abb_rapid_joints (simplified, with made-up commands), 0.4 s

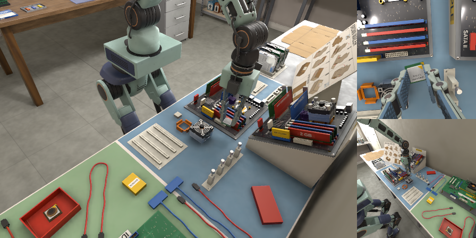R joints 1 29 -5 104 3 47 72, 512 -48 93, 1 -1 -100, 98 17 1, 28. Torso joints 312. Base. Camera 771 -612 630, -47 55 -69, 73 68 5
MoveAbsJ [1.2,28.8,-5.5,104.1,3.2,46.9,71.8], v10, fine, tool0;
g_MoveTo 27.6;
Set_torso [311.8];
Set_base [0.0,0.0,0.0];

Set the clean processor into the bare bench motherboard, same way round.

MoveAbsJ [0.5,26.4,7.0,108.3,-4.3,45.2,38.6], v300, fine, tool0;
g_MoveTo 23.7;
Set_base [0.0,0.2,0.0];
